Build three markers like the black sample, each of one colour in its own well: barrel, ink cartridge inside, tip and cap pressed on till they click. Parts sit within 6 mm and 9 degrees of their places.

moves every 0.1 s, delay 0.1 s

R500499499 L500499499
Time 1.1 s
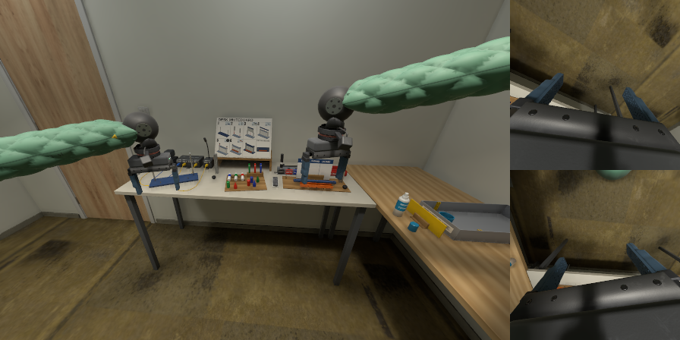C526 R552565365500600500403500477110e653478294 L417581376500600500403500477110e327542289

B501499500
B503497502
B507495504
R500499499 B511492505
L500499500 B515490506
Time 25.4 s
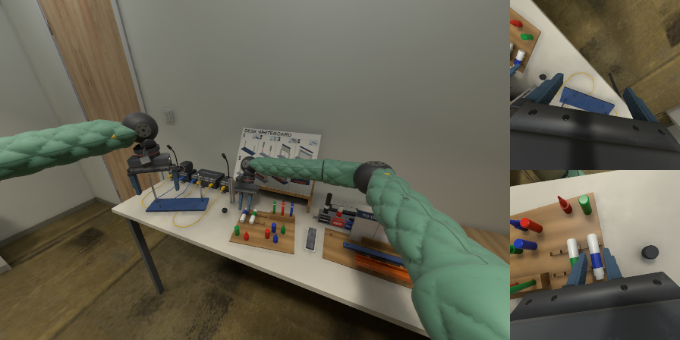C526 R488632411488585449403500523030e600567371 L417582375500600500403500478110e328542287

hold
R501502499
R502510499
R502516499
R501516499499500500500
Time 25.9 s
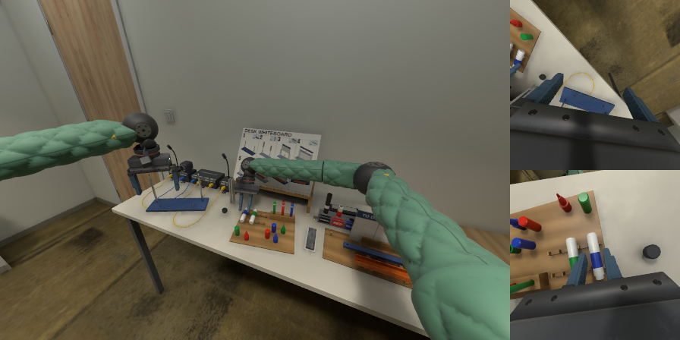C526 R488635411488585449403500523030e600568371 L417582375500600500403500478110e328542287

R501511499
R501505499
hold
hold
R500498499500500500483
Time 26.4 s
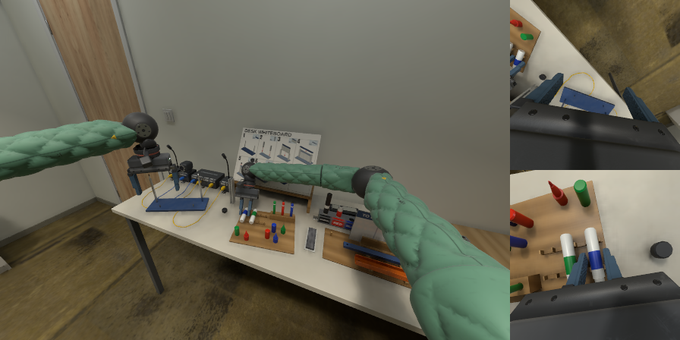C526 R488640411488585448403500523030e600571370 L417582375500600500403500478110e328542287

hold
hold
hold
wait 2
R501499499501500500504
hold
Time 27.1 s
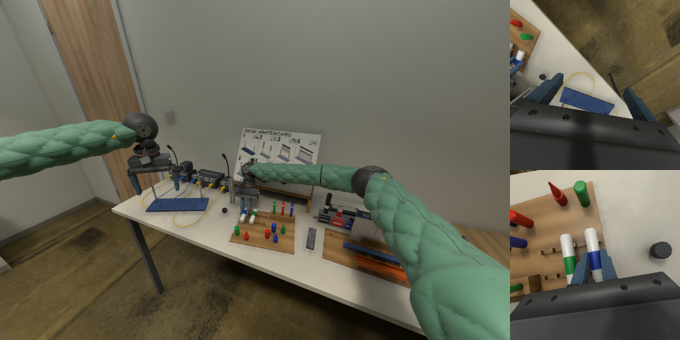C526 R488640411488585448403500523020e599571371 L417582375500600500403500478110e328542287

hold
hold
R501499499500500500500
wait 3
R501491499
R503481499
R512467496501500501500e508488498
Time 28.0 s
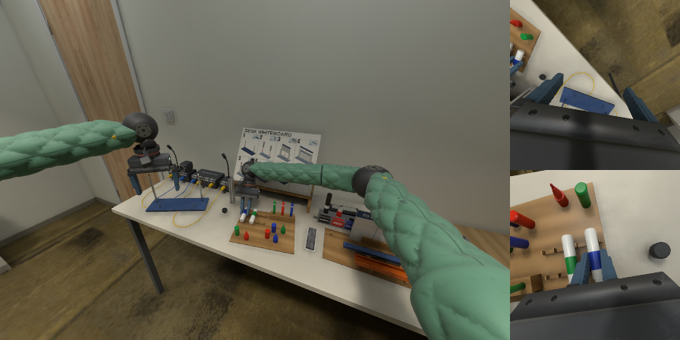C526 R488638411488585448403500523020e600570370 L417582375500600500403500478110e328542287

R524458493502498502500e520481494
R539456490505494506500e535482488
R548462488508489510500e546491481
R554467490512483515500e556495473
R555472491516478518500e558497468
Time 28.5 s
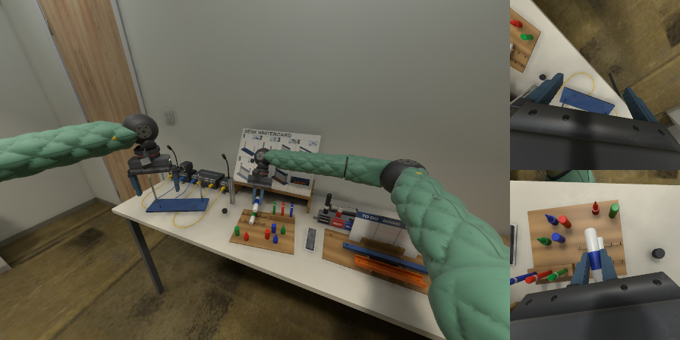C526 R505620407484588456401488511020e618563364 L417583375500600500403500478110e328543287

R555477491518476519500
R555478491519475521500
R556480492520474521500
R557482492520474521500e554505450
R558484492520474522500e550505447
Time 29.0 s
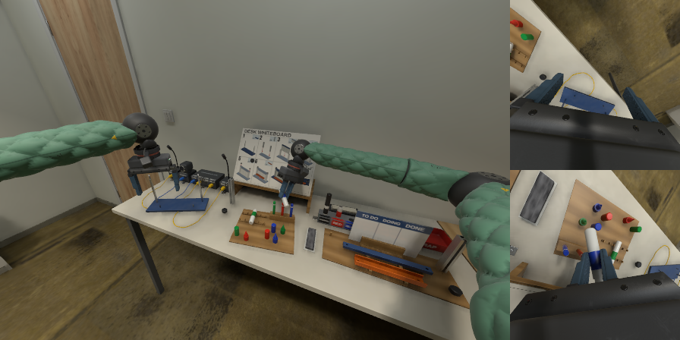C526 R531609403468591474415460465020e650562341 L417582375500600500403500477110e327542288

R556486492519475521500e544507447
R558488493520474521500e539507447
R559490493520474522500e533503450
R559493494520474522500
R558495495520474521500
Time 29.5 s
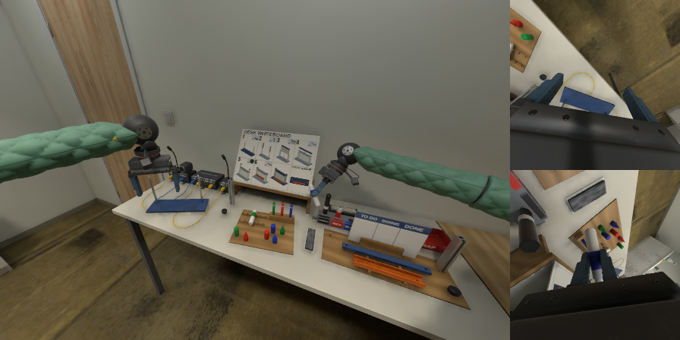C526 R565602400440578486466459415020e675564310 L417583375500600500403500478110e327543288

R559499495520474521500
R557503495519475521500
R558511496518477519500
R555518497516480516500
R545529498511486511500
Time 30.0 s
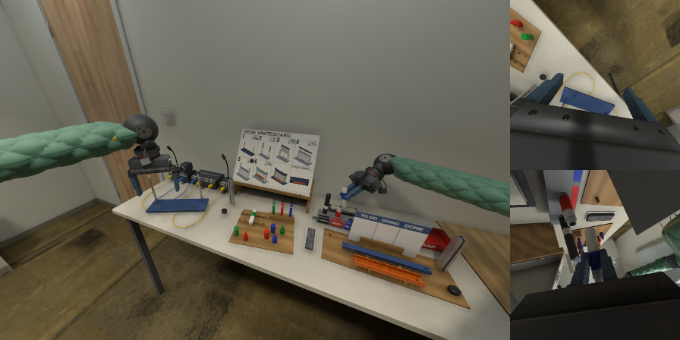C526 R596605398422558478518488402020e684564292 L417582376500600500403500477110e326543288

R533536498507491507500
R517532499504495503500
R506523499502498501500
R499510498
R499502498
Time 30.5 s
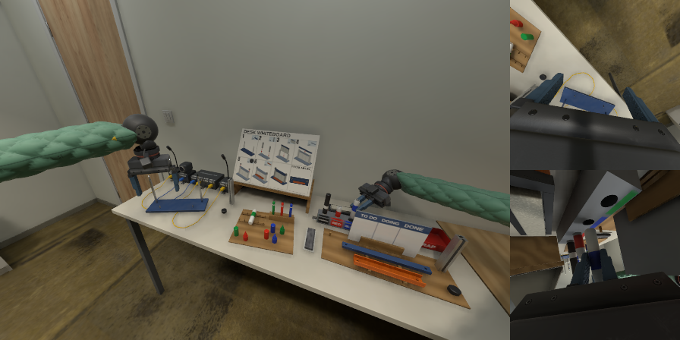C526 R608621398419553474530500405020e684566291 L416583375500600500403500477110e326543288

hold
hold
R499502499
R498506499
R498509499
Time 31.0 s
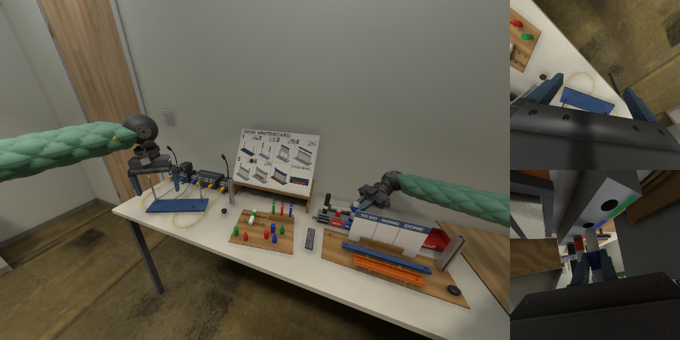C526 R608622398419553474530500405020e684567291 L416582376500600500403500477110e326543288

R498511499
R499515499
R499517499
R499514499
R499510499
